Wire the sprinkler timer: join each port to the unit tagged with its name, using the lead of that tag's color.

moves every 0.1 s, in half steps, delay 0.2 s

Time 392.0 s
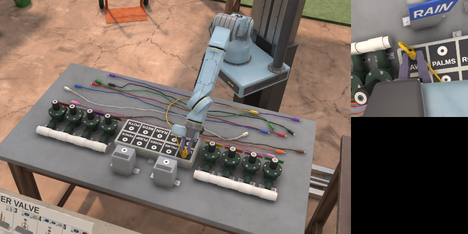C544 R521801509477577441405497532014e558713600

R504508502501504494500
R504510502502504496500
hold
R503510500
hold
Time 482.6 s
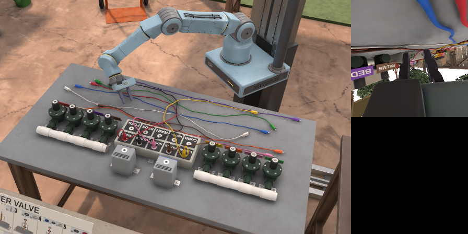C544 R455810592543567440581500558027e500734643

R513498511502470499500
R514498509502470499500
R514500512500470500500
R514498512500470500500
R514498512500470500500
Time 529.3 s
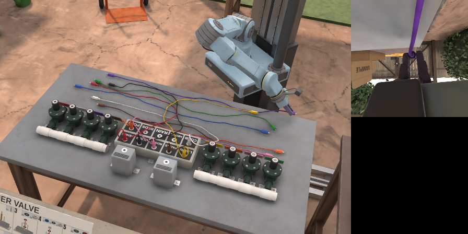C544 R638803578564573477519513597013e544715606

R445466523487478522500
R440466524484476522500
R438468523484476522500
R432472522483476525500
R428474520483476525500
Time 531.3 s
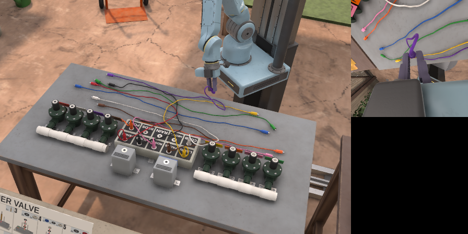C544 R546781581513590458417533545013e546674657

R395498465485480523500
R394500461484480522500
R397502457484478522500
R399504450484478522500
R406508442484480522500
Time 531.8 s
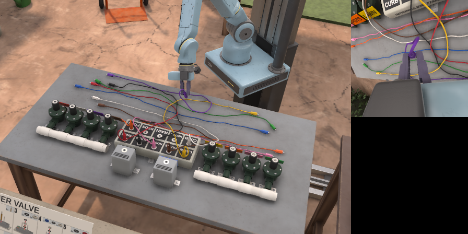C544 R517780571505585447405520523013e530684658

R414514434487482519500
R423518425487482519500
R432526424489484515500
R436532430489486513500
R446540440493490510500
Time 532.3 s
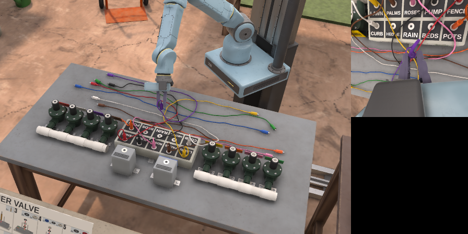C544 R494784554501578437400504503013e514701651

R454546447493494508500
R467546458495496504500
R477540472497498502500
R489524485
R498510494500500500500
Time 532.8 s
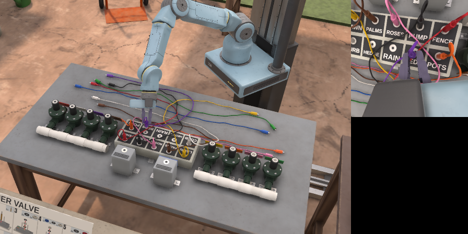C544 R482795541500575433400497497013e506719643

hold
hold
R505494494
R508492487
R509498486
R506508488
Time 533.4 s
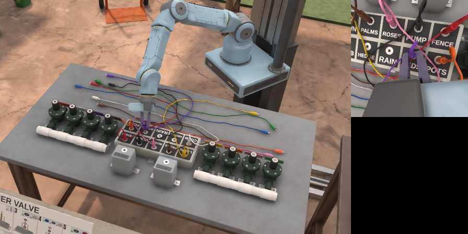C544 R482796540500575433400497497013e506720641

R504512492
R502514496
R493510508
R486504515
R481500519
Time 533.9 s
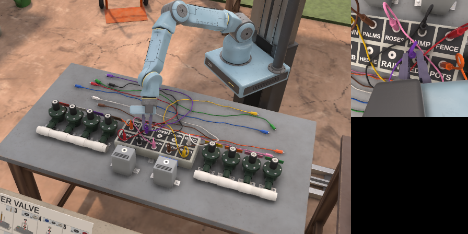C544 R483798538500575433400497497013e506722640

R481500519
R480500520
R483500517
hold
R500500500
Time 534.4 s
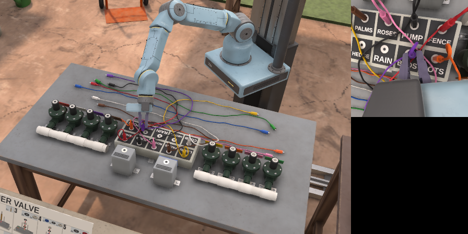C544 R478798543500574433400497497013e504723644

R513498488
R520496480
R519494479
R515494484
R509496491
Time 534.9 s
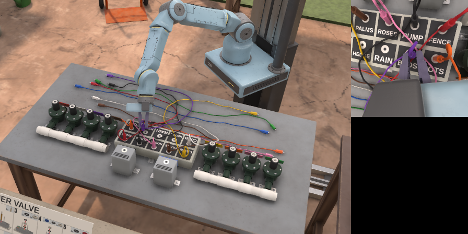C544 R480798541500575433400497497013e505722642

hold
hold
hold
R500502503
R499506506
R499508508
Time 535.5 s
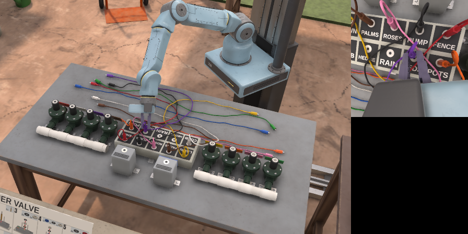C544 R482797539500575433400497497013e506721641

R500508507
R501510504
R501512502
R500514500
R500518500
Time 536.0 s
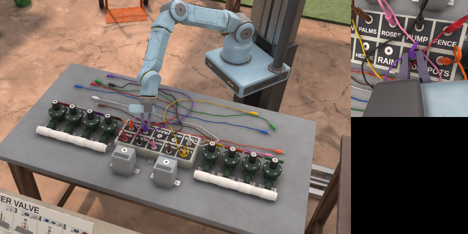C544 R482799540500574433400497497013e505722642

R499524498
R499528498
R499532498
R499496496500500500500
R500488497500500500500
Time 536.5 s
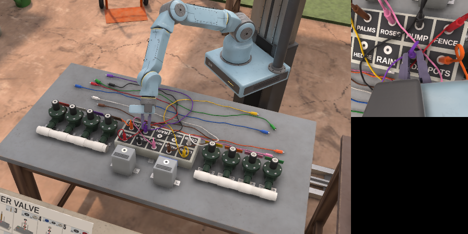C544 R482801541500574433400497497014e505723642

hold
hold
hold
hold
R500494497498500501500
R500498497
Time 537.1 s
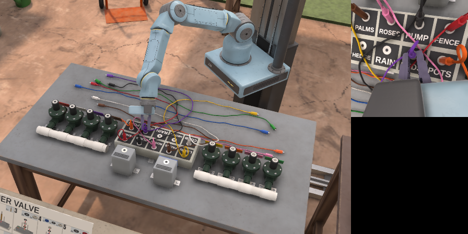C544 R482801541500575434400498497013e505722642

hold
hold
R500500500500500500500
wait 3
R500500500500500500513
hold
hold
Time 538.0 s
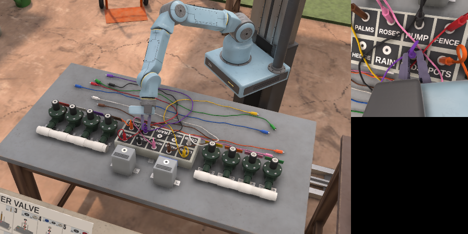C544 R482801541500575434400497497014e505722641

hold
hold
hold
R503478510500498500500
R505452521502498503500
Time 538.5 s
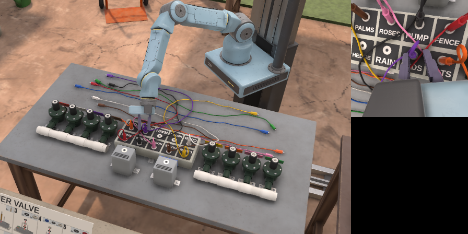C544 R482801541500575434400497497027e505722641

R506430528508494507500
R502424530514490509500
R484440539521486515500
R467462549526484518500
R453480554529482519500
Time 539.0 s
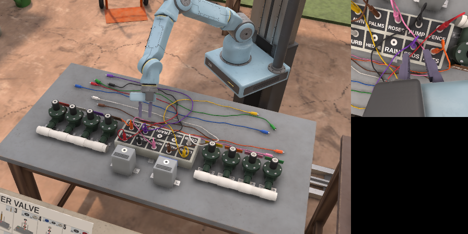C544 R481785549498581441401490489027e511709646

R448490558527482517500
R445496560527482520500
R443500561527482520500
R442502562529482519500
R440506564529480519500
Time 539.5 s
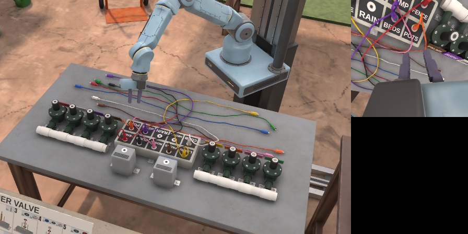C544 R468782564491592463408478469027e513705648

R442506562527482520500
R439506562526482518500
R437506563527482520500
R437508563529482519500
R440508561529482519500
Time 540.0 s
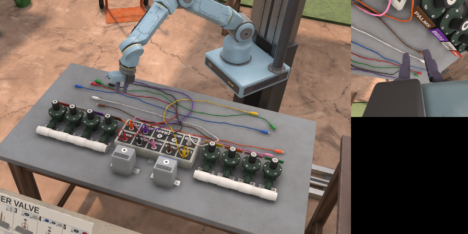C544 R451784582479596484419473447027e512706648

R440508561526482518500
R439510562526482518500
R438510560527482520500
R438514558527482520500
R438516558527482520500
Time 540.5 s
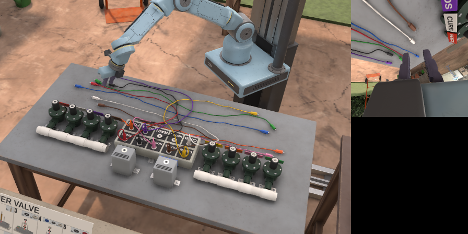C544 R434786599463593503435477428027e510709648

R438518558527482520500
R437520556527482520500
R438526555527482520500e482528503
R441530551526482518500
R439540549526482518500
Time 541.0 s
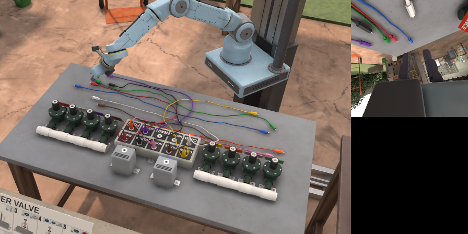C544 R417792614445582518452487413027e506716647

R442544540526482518500
R456546527522486516500
R467542519514490512500
R483524507508494507500
hold
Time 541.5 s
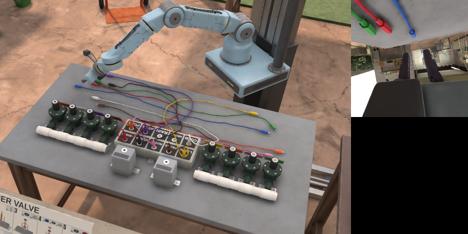C544 R403804624431568524466500406027e501728645

hold
hold
R488510504
R475520506498498501500
R466530508
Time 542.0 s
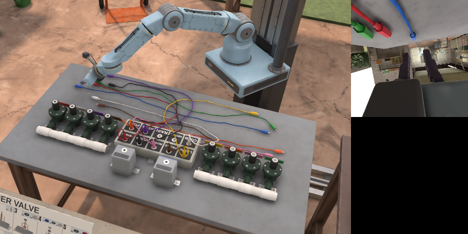C544 R402805625430567525467500406027e501730644

R468532506500496500500
R476534505
R488532504
R497524500
R499518498
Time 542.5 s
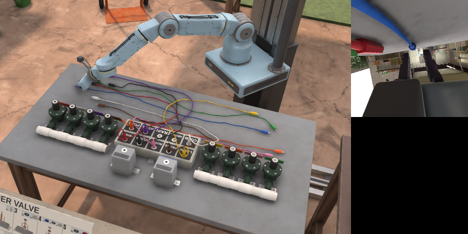C544 R395814627429567523469500405027e496741646

R500512500
hold
R500504500
R500504500499500498473
hold
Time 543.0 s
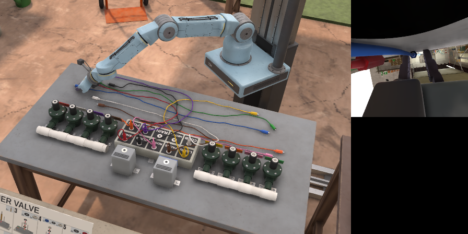C544 R395816626429567523469500405026e496743645

hold
hold
hold
hold
hold
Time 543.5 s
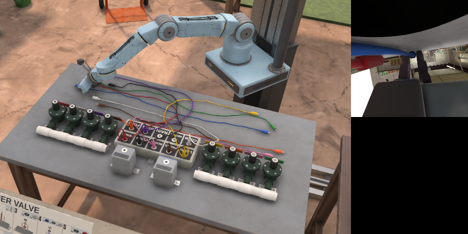C544 R395816626429567522469499405013e496743646

hold
R510482497496506498500
R521462495489510495500
R535446490482514496500
R545450490478518494500
R551456485477520492500
R555460484477522492500
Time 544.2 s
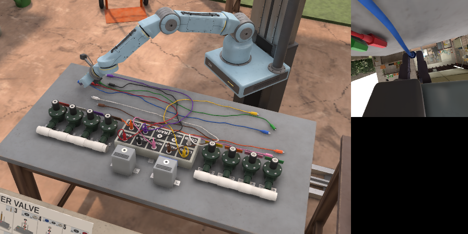C544 R402806624434572521460489409013e499730647

R560464484476522490500
R564466483474522492500
R566468482471524491500
R569470479471524491500e525444521
R569472479473524490500
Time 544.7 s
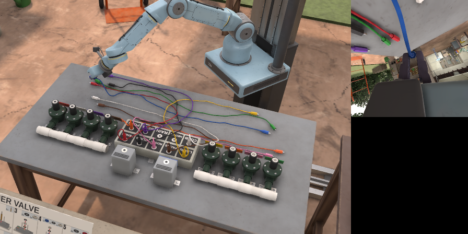C544 R419796619443581515440472425013e507713649

R568474478471524491500
R570476474470524490500
R569478472470524490500
R566478472471524491500
R566480469471524491500
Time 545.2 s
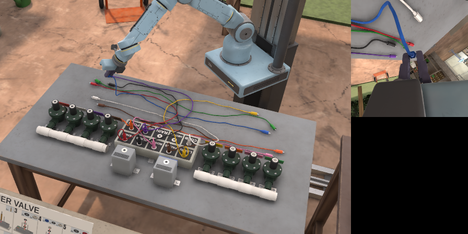C544 R438789613453588504423461450013e515699654

R568482468471524491500
R565486467471524491500
R567486463470524490500
R569486462471524491500
R566488462471524491500
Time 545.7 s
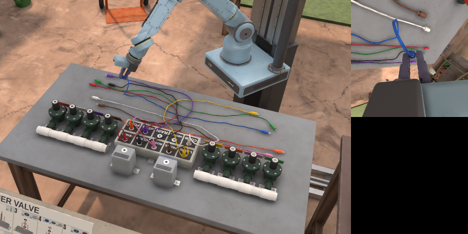C544 R456784604459591490411458480013e523690656

R567488459471524491500
R562490460471524491500
R561492455471524491500
R561494451470524490500
R560494446470524490500
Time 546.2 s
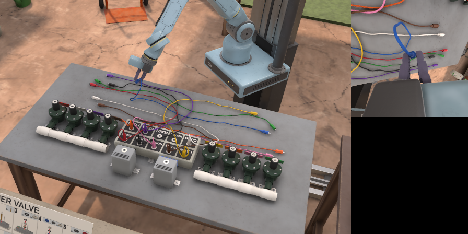C544 R474781592462589474407464512013e533683653

R556494444471524491500
R554496435471522491500
R549500425471522491500
R541504413472524493500
R533508399474522492500
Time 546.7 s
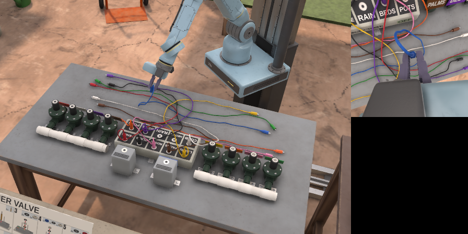C544 R489780576462583459411480541013e544681643

R519512394477520492500
R511522396479518495500
R513530399483514497500
R511538413486510498500
R509544427490508497500
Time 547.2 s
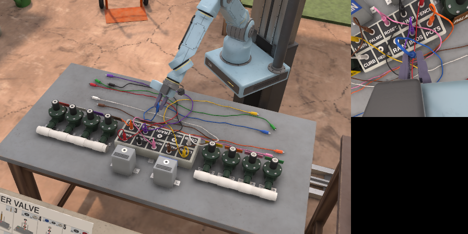C544 R494785548459576450419495559013e553691621

R507544445494504499500
R507540462497502500500
R504524482
R499508496
hold
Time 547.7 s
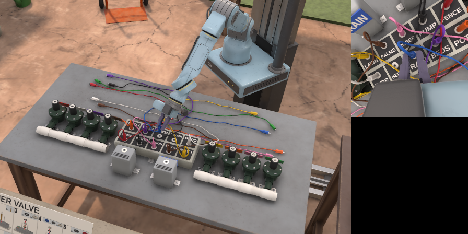C544 R496796535458574448422499562013e555702609

hold
hold
R500504500
R500508500
R500510500
R501510502
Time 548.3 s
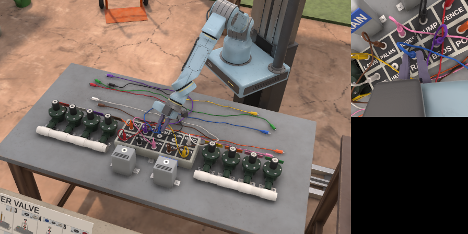C544 R496796535458574448422499562013e555703608

R501512502
R500512500
R500512500
R500512500
R500514500
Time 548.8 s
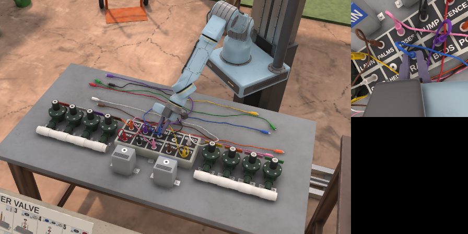C544 R496799535458574448422499562013e555705607

R500520500
R500524500
R499528498
R499520498
R499522498
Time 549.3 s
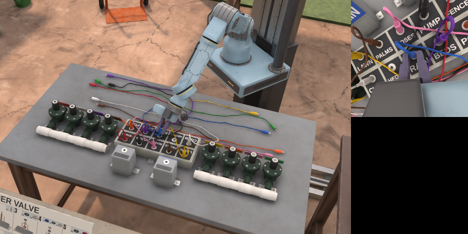C544 R496801535457574448422499563013e556706606

R499526498
R499532498
R500536497
R499504498502500499500
hold
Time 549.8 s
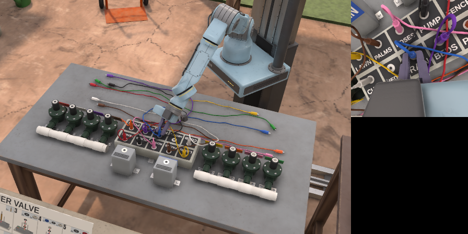C544 R496801535456572447422499563014e557707605

hold
hold
hold
hold
R502498499500500497500
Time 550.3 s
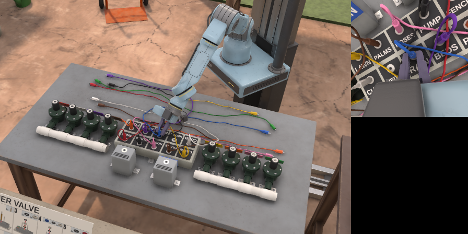C544 R496802535457573447422499563013e556706605

R502496499
R502496499502500499500
hold
hold
R500500500
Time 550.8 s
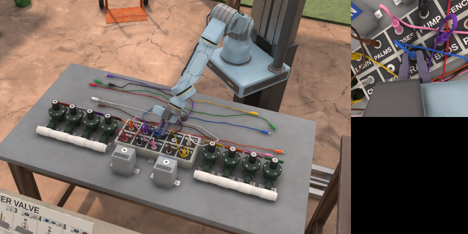C544 R496802535458574448422499563013e555706606

hold
hold
hold
R500500500500500500513
hold
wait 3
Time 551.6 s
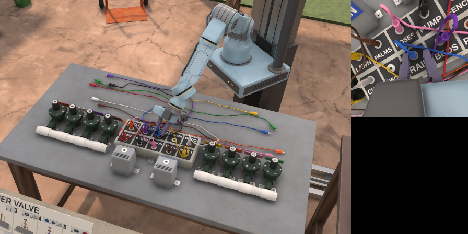C544 R496802535458574448422499563027e555706606

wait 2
R510480507
R521458515504496499500
R525434521511492502500
R518426524520488503500
R499440536527482503500
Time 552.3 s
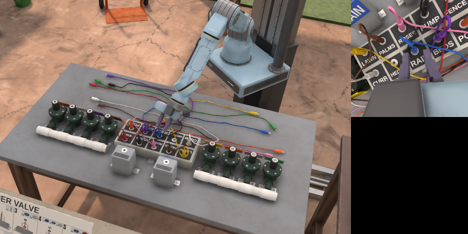C544 R499793538459576450420497560027e557699611

R475464548531480502500
R460482557533480501500
R458492561531478502500
R452498563532478504500
R448500565532478504500
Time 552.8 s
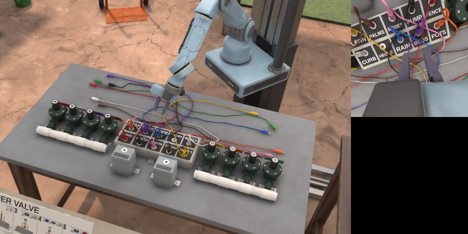C544 R494783551465587465411481541027e545691625

R450502567531480502500
R448504568531480502500
R447506566532478504500
R445506567532478504500
R445506567532480504500
